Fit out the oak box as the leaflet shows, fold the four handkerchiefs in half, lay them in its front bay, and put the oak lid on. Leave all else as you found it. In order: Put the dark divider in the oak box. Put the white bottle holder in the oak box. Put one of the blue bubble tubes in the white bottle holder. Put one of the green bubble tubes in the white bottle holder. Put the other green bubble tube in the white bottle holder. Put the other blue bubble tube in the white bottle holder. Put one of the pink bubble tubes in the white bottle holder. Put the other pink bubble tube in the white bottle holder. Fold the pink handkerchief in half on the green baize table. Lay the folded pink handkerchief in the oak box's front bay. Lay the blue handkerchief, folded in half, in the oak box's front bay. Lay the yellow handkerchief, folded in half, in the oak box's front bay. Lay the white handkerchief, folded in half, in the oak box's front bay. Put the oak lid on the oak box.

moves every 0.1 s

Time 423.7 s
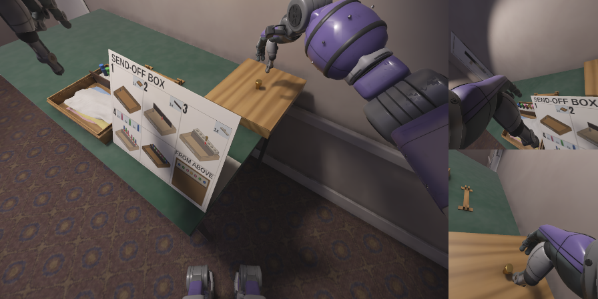C558 R534592394498600506474493596048t515515624i524578626m506578625r490540567e572553300 L427543332497597526513526404061t515505625i515401625m506457574r490460566e377533252 E500558

R497523511
R497518509
R498512506
R499506503
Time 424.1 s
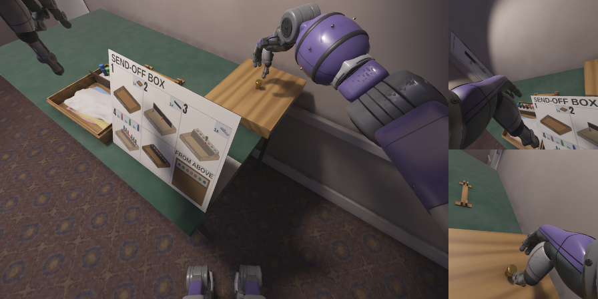C558 R533599397498600506474493596048t515515624i524578626m506578625r490540567e567554301 L427543332497597526513526404061t515505625i515401625m506457574r490460566e377533252 E500558

R500502501
hold
hold
R500507500
R501514500
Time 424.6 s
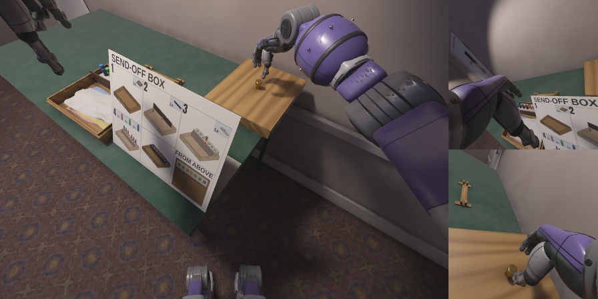C558 R533600398498600507474493596048t515515624i524578626m506578625r490540567e566554301 L427543332497597526513526404061t515505625i515401625m506457574r490460566e377533252 E500558

R501519499
R501519499
R501519499500499499500
R501516500
